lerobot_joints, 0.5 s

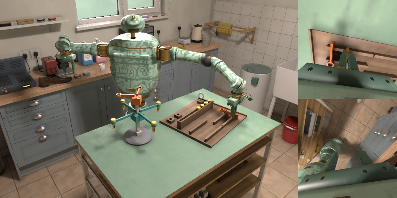R joints 107 84 -75 123 163 -144 98, 336 -393 275, -1 0 -100, 1 -100 0, 60. L joints 101 82 -114 48 130 -89 48, 345 737 77, 1 1 -100, 84 -54 0, 7. Torso joints 338. Base. Camera 1792 532 904, -86 -21 -47, -23 97 -1
{"right_j1.pos": 106.6, "right_j2.pos": 84.2, "right_j3.pos": -74.5, "right_j4.pos": 123.0, "right_j5.pos": 162.9, "right_j6.pos": -144.3, "right_j7.pos": 98.2, "right_grip.pos": 54, "left_j1.pos": 100.9, "left_j2.pos": 82.1, "left_j3.pos": -114.2, "left_j4.pos": 48.1, "left_j5.pos": 130.4, "left_j6.pos": -89.3, "left_j7.pos": 47.7, "left_grip.pos": 6, "t1.pos": 338.5, "forward.pos": 0.0, "left.pos": 0.0, "turn_left.pos": 0.0}

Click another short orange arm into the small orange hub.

{"right_j1.pos": 106.6, "right_j2.pos": 84.3, "right_j3.pos": -74.5, "right_j4.pos": 123.0, "right_j5.pos": 162.9, "right_j6.pos": -144.3, "right_j7.pos": 98.2, "right_grip.pos": 54, "left_j1.pos": 111.2, "left_j2.pos": 84.9, "left_j3.pos": -104.8, "left_j4.pos": 74.4, "left_j5.pos": 126.3, "left_j6.pos": -108.7, "left_j7.pos": 54.0, "left_grip.pos": 0, "t1.pos": 338.5, "forward.pos": -0.1, "left.pos": 0.2, "turn_left.pos": 0.0}
